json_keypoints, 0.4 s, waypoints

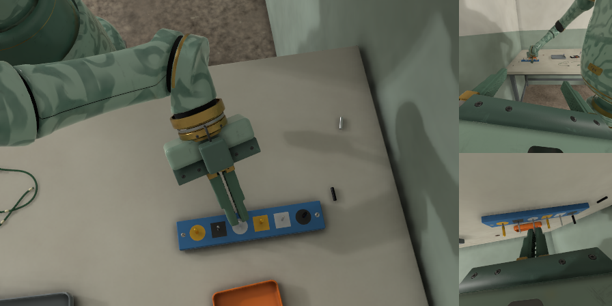R 354 -626 47, 11 -82 -56, 99 13 0, 4. L 358 108 234, -7 -99 -8, -96 9 -26, 110. Camera 325 -744 658, 7 31 -95, 96 -27 -2
{"right": {"points": [340.8, -527.7, 114.7, 341.9, -627.7, 47.3, 365.7, -624.6, 47.4]}, "left": {"points": [367.1, 227.2, 243.3, 295.7, 113.8, 217.0, 420.8, 101.9, 250.2]}}

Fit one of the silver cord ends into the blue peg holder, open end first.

{"right": {"points": [341.0, -528.3, 109.8, 344.1, -627.3, 41.3, 364.0, -624.7, 41.4]}, "left": {"points": [366.9, 227.0, 242.4, 295.5, 113.7, 216.1, 420.7, 101.8, 249.3]}}
